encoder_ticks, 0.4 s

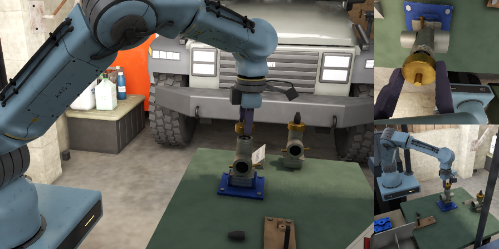R joints 7 43 59 87 -62 86 -165, 546 251 1019, 0 0 -100, 29 -96 0, 45. Torso joints 487. Camera 583 -531 1300, -21 92 -34, 97 23 0
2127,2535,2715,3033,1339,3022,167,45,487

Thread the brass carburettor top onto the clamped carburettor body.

2125,2543,2711,3041,1336,3004,181,35,487
